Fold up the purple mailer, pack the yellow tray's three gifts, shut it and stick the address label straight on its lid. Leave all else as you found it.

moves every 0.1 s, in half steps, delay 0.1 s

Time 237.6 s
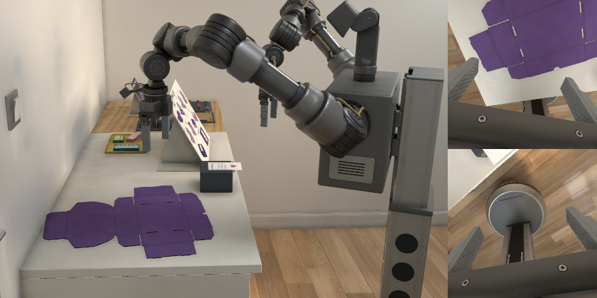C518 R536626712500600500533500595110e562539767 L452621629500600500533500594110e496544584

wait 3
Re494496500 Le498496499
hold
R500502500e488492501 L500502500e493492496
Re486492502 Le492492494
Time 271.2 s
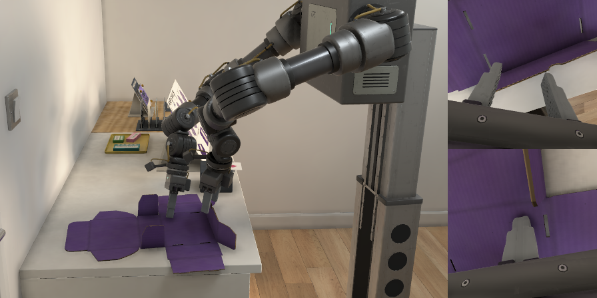C518 R459685647486593466478530593000e495601723 L492662617481595524530483594068e509568543

L553498435513462497500e557514412
L550498437513464497500
L550500439513466497500
L548504438511466499500
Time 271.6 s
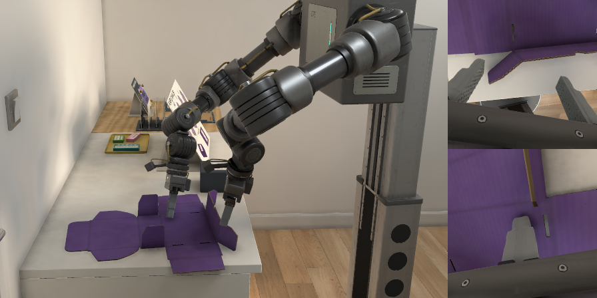C518 R459685647486593466478530593000e495601723 L503661604476593527504473596096e522571525

L545524440504466499500
L538548450495472497500e542530474
L522578471483482495500e499542527
L499594487474494495500
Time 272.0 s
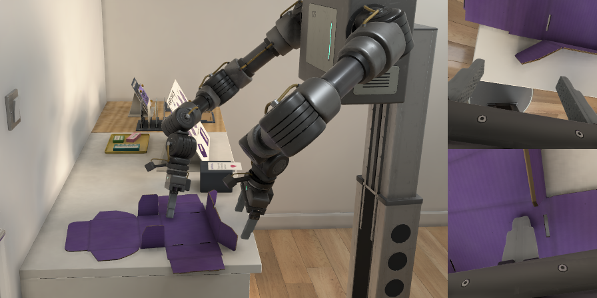C518 R459685647485593467478530593000e495601723 L513670592472594519481475595096e531577520

L469568477479500494500
L444528460
L434504453499500498500e493472488
L435502464501500496500e487472494
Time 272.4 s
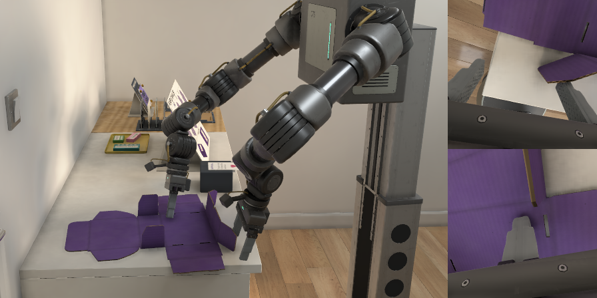C518 R459685647486593466478530593000e495601723 L507678588474596510481484597096e528578524

L432502482500500494500
L429502504499502489500
L429506524499502487500
L436506539500502485500
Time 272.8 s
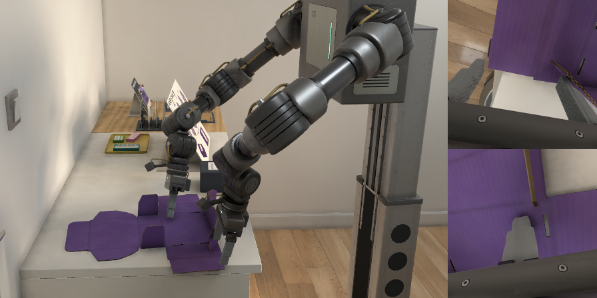C518 R459685647486593466478530593000e495601723 L492679586480597511481486597096e521575529

L454510548498502485500
L469510554496500484500e455502577
L486514552494500484500e460506578
L497518551494500484500e467510576
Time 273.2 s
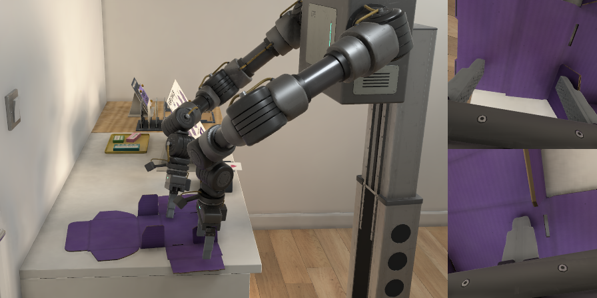C518 R459685647486593467478530593000e495601723 L486680595490599509481489597096e512576544

L506522545492500485500
L514522541491502487500
L518518532492502492500
L520514526491500495500
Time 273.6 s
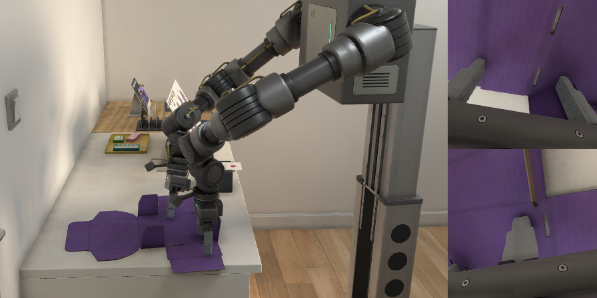C518 R459685647486593466478530593000e495601723 L488684605500600503481497598096e508579557

L514510516
L504506509498500501500e505514505
L481498501496500515500e510514492
L459492497494500529500e509510488
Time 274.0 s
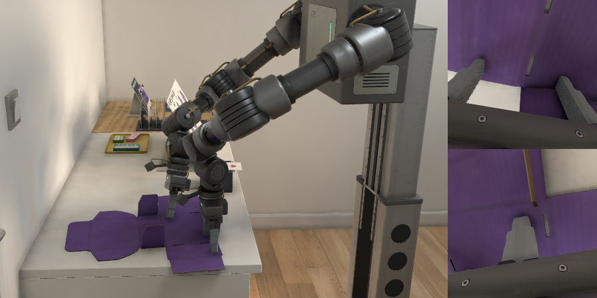C518 R459685647486593466478530593000e495601723 L490685607499600500481500598096e509582560

L445486496494500538500e510510484
L444486493493500540500e518522478
L449488490492500539500e528534474
L457494491492502539500e533538476
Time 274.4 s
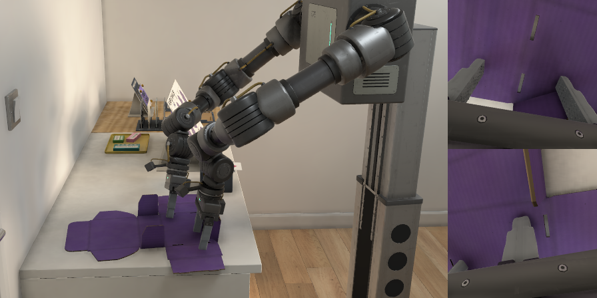C518 R459685647486593466478530593000e495601723 L479681606470595494480500598096e512586556

L465500491492502539500e526530482
L473504493492500537500e515516492
L474512495495500528500
L474518495497500520500
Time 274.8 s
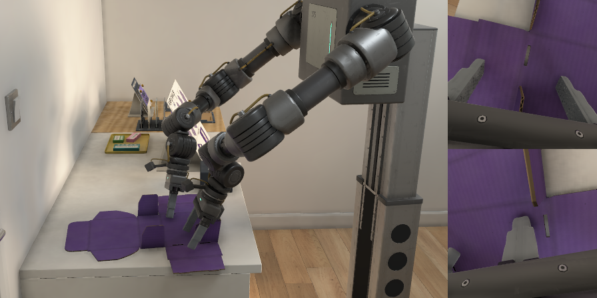C518 R459685647486593466478530593000e495601723 L474681605449585489481501598096e516590554

L472520495
L472520495
L480526497
L490532497
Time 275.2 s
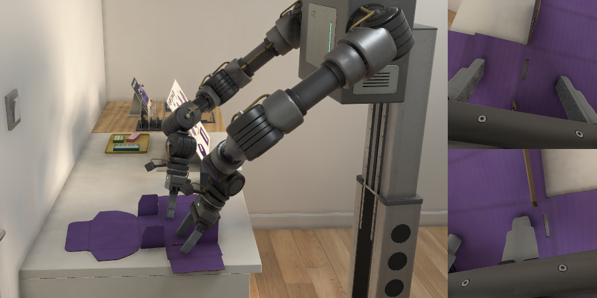C518 R459685647485593466478530593000e495601723 L470684604443582489481500598096e515590555

L491534495
hold
hold
R504486499
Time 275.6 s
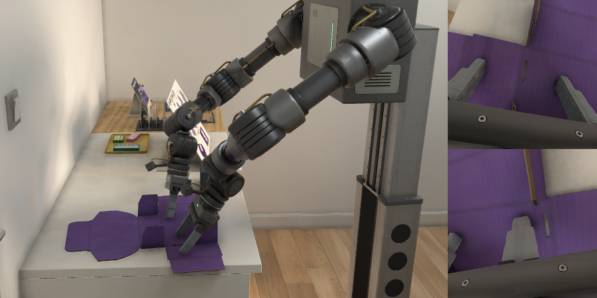C518 R459685647485593466478530593000e495601723 L470684604443582489481500598096e515590555

R504442499503502495500
R501406498501506498500e475466524
R503398503498506499500
R531428523496504499500
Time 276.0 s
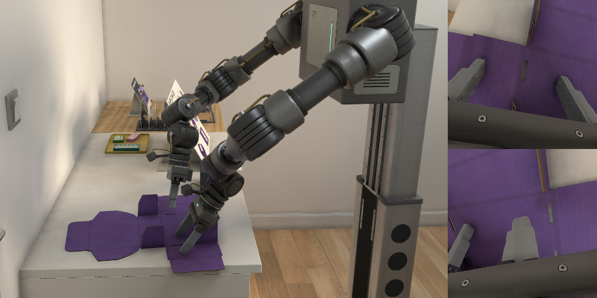C518 R461671647485593467480529593000e491596728 L470684604443582489481500598096e516590555

R558462545492502498500
R579490559490502497500
R583502562490500497500
R585508562490500497500
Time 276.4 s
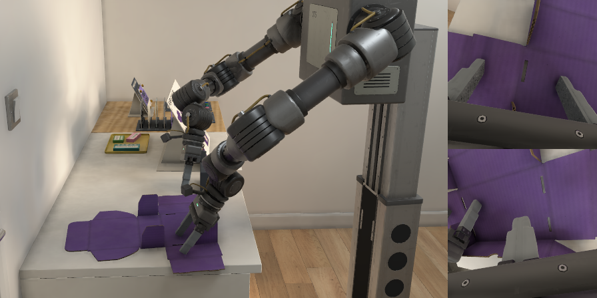C518 R474663656484591462482535592000e499598745 L470684604443582489481500598096e515590555

R581510559492500500500
R580522557e566506580
R569540550504502501500e558510555
R539566531518502503500e532524504
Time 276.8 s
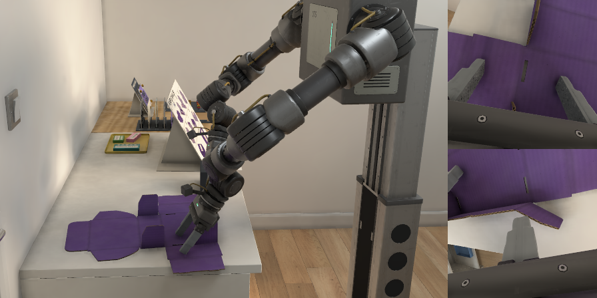C518 R492666668484590459482538591000e512599760 L470684604443582489481500598096e515590555

R507582512528500505500
R468560510522498504500
R441526517
R426506520503500497500
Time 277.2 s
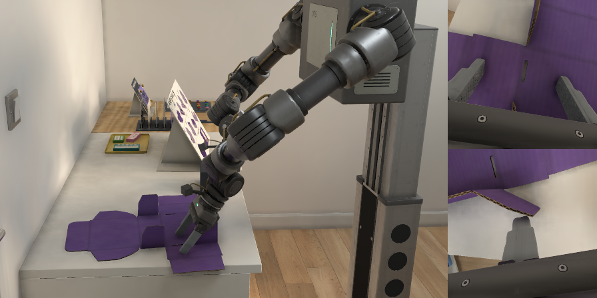C518 R493678672480594472481524595000e512603756 L470684604444582489481500598096e515590555

R430504508502500494500
R428504489504500493500
R431506471505498491500
R441506451507498489500
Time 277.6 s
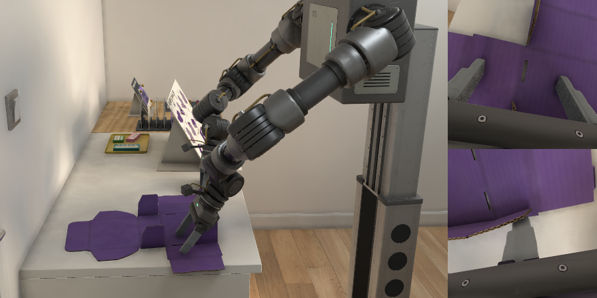C518 R480678673484595473481523595000e505601749 L470684604443582489481500598096e515590555

R454508440507498488500
R472510434510496486500e453494405
R488512437512496487500
R504516445516498488500
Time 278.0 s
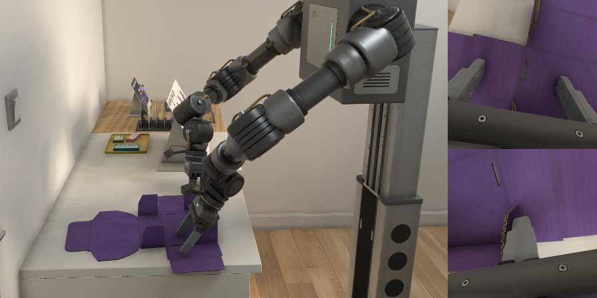C518 R473680660494598480481519596000e496600731 L470684604443582489481500598096e515590555

R512520454518498488500
R521520462517498490500
R525520467517498492500
R528520474516500496500
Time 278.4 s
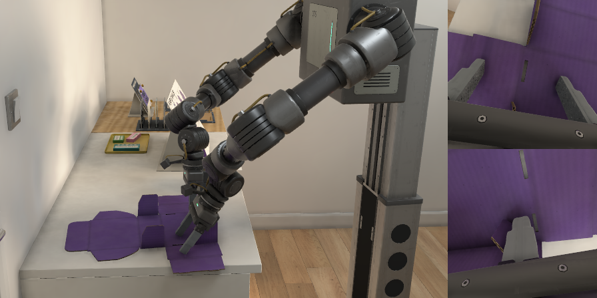C518 R478683652501600491480509598000e494601714 L470684604443582489481500598096e515590555

R524518481515500500500e498500454
R517512490e494494476
R502506494e490490489
R463504492e486482482
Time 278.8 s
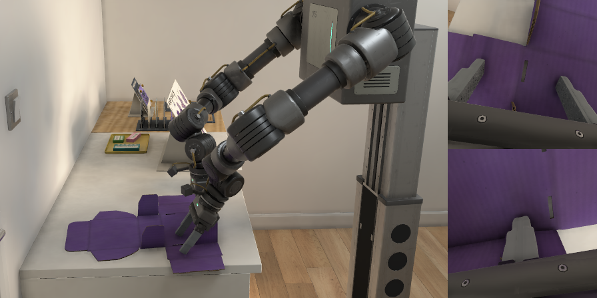C518 R482684649500600498481502598000e493600708 L470684604443582489481500598096e515590555

R421502485499500502500e480472468
R393496482498500508500
R386492484496500514500
R388490486495502517500
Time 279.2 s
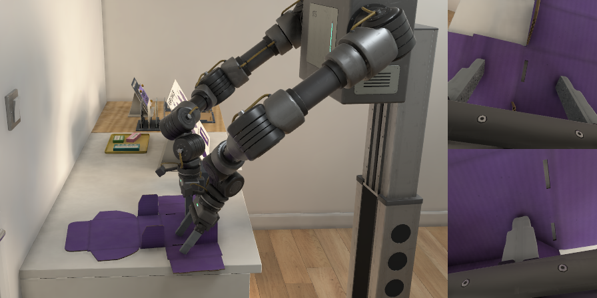C518 R465683646495600497480502598000e489594702 L470684604443582489481500598096e515590555

R387488488495502519500
R389490489495500519500
R385488490494500521500
R388490493494500521500
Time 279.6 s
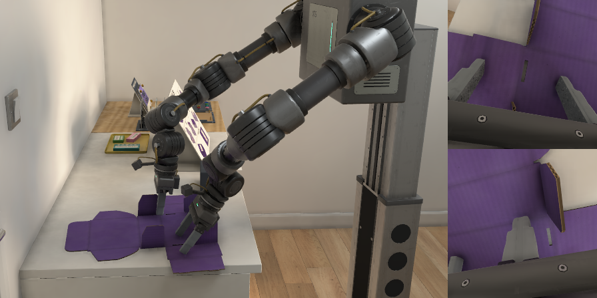C518 R446680644483598494481503598000e486589697 L470684604443582489481500598096e515590555

R399492500495500519500
R427498524497500512500
R463504544498500506500
R495504540
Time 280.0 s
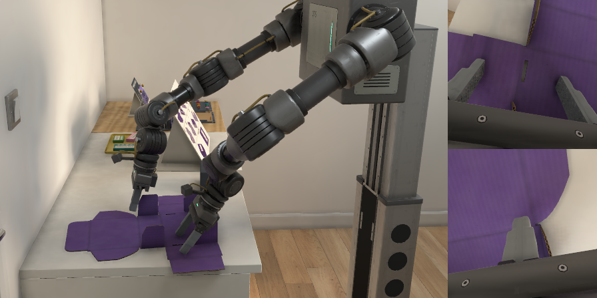C518 R429678647473596491480503598000e484586698 L470684604443582489481500598096e515590555

R516500519
R523486506
R526476503
R534470505500500500500
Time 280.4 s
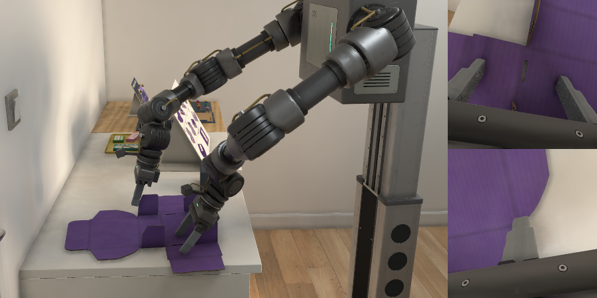C518 R434674651471595491480504598000e484587708 L470684604443582489481500598096e515590555

R537472508499500502500e498498547
R549480511499500502500
R555488513499500502500
R557498511499500502500
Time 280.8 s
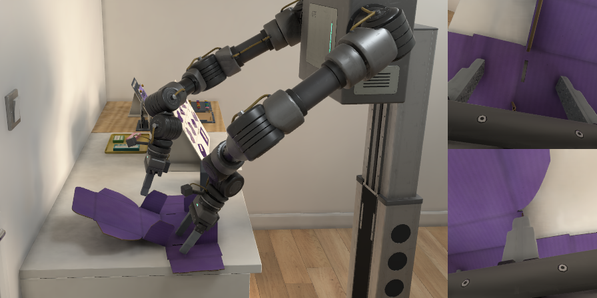C518 R443667653467594490481504598000e484588718 L470684604443582489481500598096e515590555

R553508510501500502500
R549516509501500502500
R544522508499500502500
R535526507499500502500
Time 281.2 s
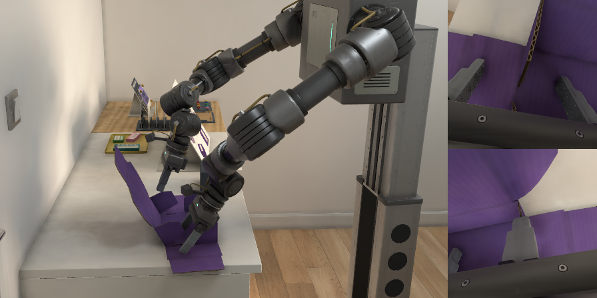C518 R454667655463592489481504598000e488592724 L470684604443582489481500598096e515590555

R529528506
R522528504e509510506
R515526504501500498500
R506520502
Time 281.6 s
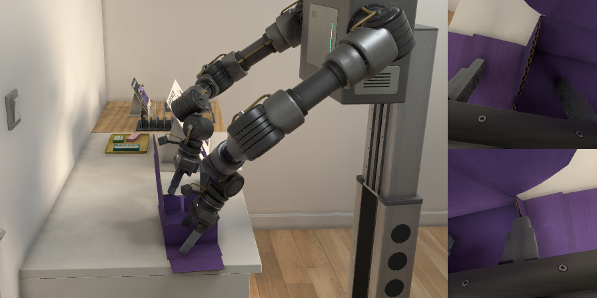C518 R460670656462592489481504598000e490594726 L470684604443582489481500598096e515590555

hold
hold
hold
L489522495500498500460
L489510495500500500460e496498507
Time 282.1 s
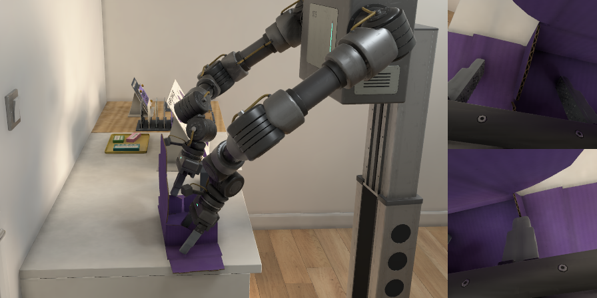C518 R461670656461592489481504598000e490594727 L470684604443582489481500598090e515590555

L487508494500500500460
L490508497500500500460
L495508497500498500460
L498508499500500500460
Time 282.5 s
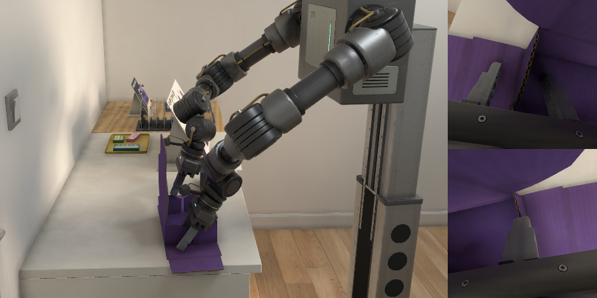C518 R461670656462592489481504598000e490594727 L469684604443582489481500598048e515589555

L498508499500500500460
L498510499500500500467
hold
L501514498
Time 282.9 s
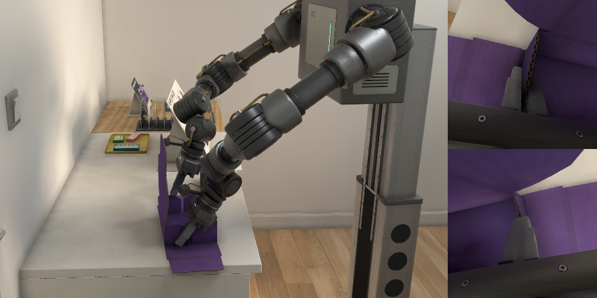C518 R461670656462592489481504598000e490594727 L468684604443582489481500598003e515589555

L502522499
L504530499
L504532499
hold
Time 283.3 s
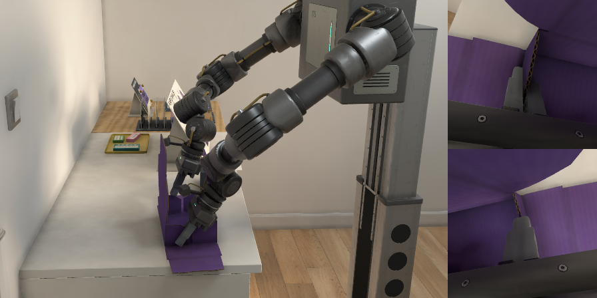C518 R461670656461592489481504598000e490594727 L468684604443582489481500598002e515589555

hold
R504488518495500497540
R508466539491500495540
R498466568492500492540
R489486588497500489538
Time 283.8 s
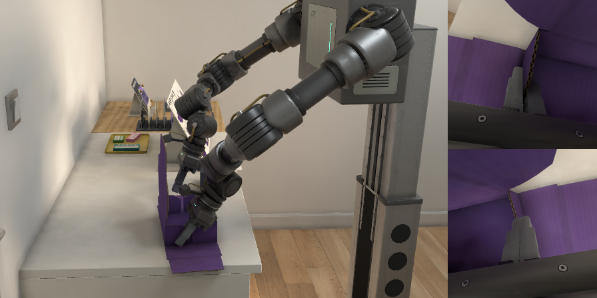C518 R462665664464592484481509598020e491592737 L468684604443581489481500598002e515590555

R482500599501500488500e513468584
R484502597501500488500e516466579
R484504597501498488500e520468574
R484512597503498488500
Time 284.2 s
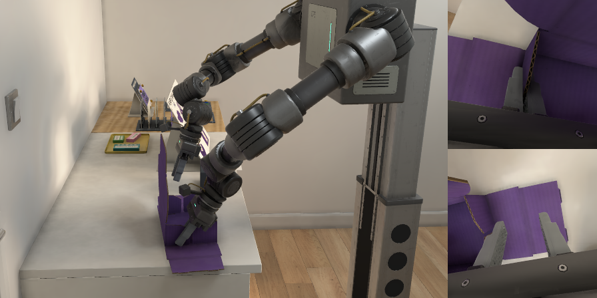C518 R460664682470594485481510598044e495585754 L468684604443581489481500598002e515590555

R485534587506500491500
R489558574510500494500
R494582554513500497500
R496590538514500502500
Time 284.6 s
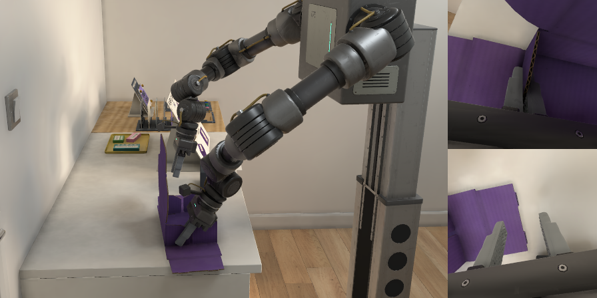C518 R458675700476597491481505598044e499586760 L468684604443581489481500598002e515590555

R497574518510500503500
R497550503
R498524483502500501500e493510480
R503510474502500499500
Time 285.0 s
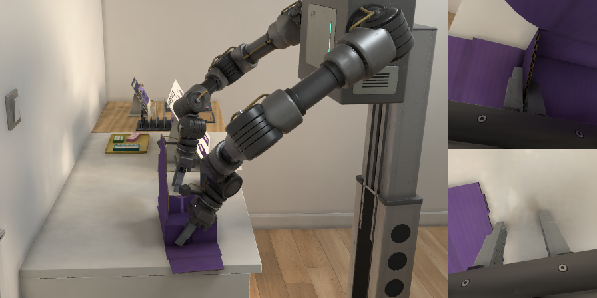C518 R458685702474597495481500598044e501591757 L468684604443581489481500598002e515590555

R500506475
R497504487
R496494491492500498500
R497482489482500497500
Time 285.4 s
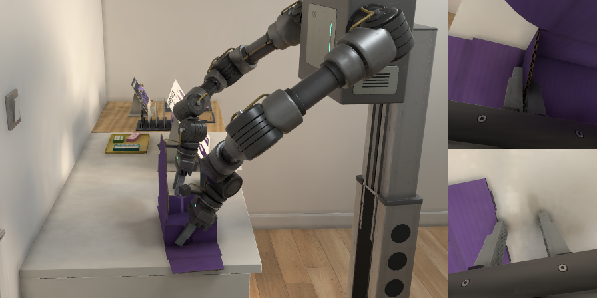C518 R459685700475597496481499598043e500591755 L468684604443581489481500598002e515590555

R498474485478500496500
R499472481478500496500
R500474475479500494500
R500474471479500494500 L504532499
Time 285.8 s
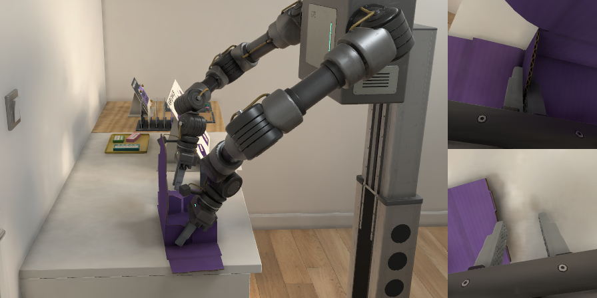C518 R459680699477596483482513597043e502588761 L468684604443581489481500598002e515590555

R501476465478498496500
R503480459478500496500
R505490450483500495500
R505502441490500497500
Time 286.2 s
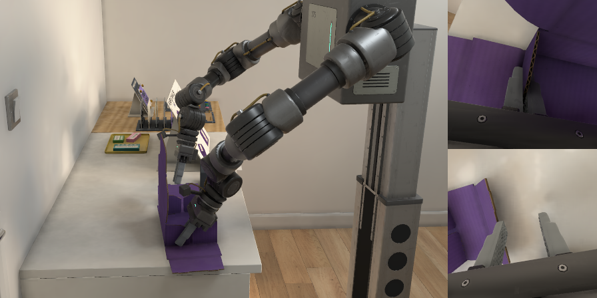C518 R460675693479593470482526595044e503588763 L468684604443581489481500598002e515590555

R505514441498500499500
R505526450504500501500
R501540471518500503500
R498550493530500504500e476518442
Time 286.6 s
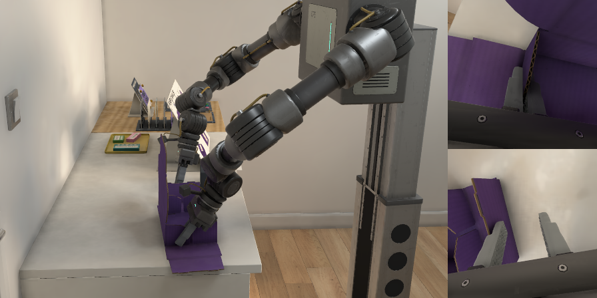C518 R462679683479594472482524595044e501593756 L468684604443581489480500598002e515590555

R496548499538500506500
R497536495536500505500
R499510489516498502500
R498488485492498498500
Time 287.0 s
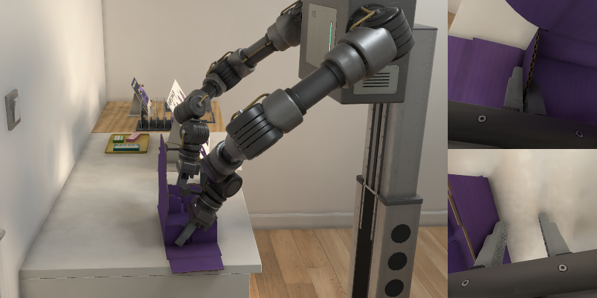C518 R462684684475596492481503598043e497595746 L468684604443581489481500598002e515590555

R499472481475500493500
R501464473467500493500
R504466464463500492500
R503470457461500492500
